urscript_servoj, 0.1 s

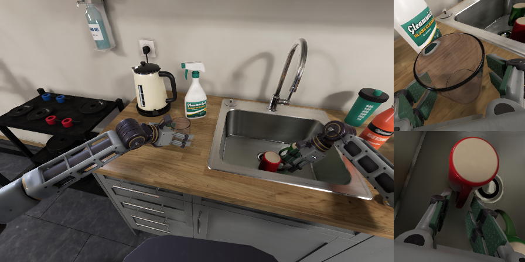R joints 39 47 -36 77 -100 84 -72, 632 -343 71, 6 42 -91, 99 -12 1, 36. L joints 31 54 -42 118 -133 44 15, 625 137 206, 67 -50 -55, -60 -80 0, 98. Torso joints 332. Camera 110 9 684, 75 9 -66, 12 -99 0
servoj([0.6788, 0.8237, -0.6324, 1.3372, -1.7499, 1.4580, -1.2483]) # right
rq_move(172) # right
servoj([0.5427, 0.9344, -0.7347, 2.0540, -2.3156, 0.7654, 0.2624]) # left
rq_move(32) # left
set_torso([0.332])

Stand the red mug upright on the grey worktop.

servoj([0.6799, 0.8238, -0.6323, 1.3355, -1.7491, 1.4594, -1.2492]) # right
rq_move(254) # right
